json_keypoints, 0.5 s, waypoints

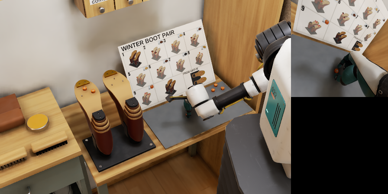R 174 -538 770, 0 0 -100, -1 -100 0, 12, tips 15 28 124, 15 66 125, 7 44 74, -10 40 66, -22 39 60. Base. Camera 368 581 1912, -1 -73 -68, -100 6 -4
{"arm": {"points": [174.3, -537.6, 890.3, 174.3, -521.7, 770.2, 173.8, -553.8, 770.3], "thumb": [14.9, 27.6, 124.2], "index": [15.2, 65.7, 125.2], "middle": [6.6, 43.7, 74.2], "ring": [-9.7, 40.0, 65.8], "little": [-21.6, 38.9, 59.7]}, "base": [0.0, 0.0, 0.000]}

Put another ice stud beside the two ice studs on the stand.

{"arm": {"points": [174.6, -537.5, 880.7, 174.6, -525.6, 760.7, 174.2, -550.1, 760.7], "thumb": [15.6, 33.7, 122.8], "index": [16.2, 60.2, 123.8], "middle": [6.5, 43.6, 70.6], "ring": [-9.7, 40.0, 62.5], "little": [-21.0, 38.9, 57.2]}}
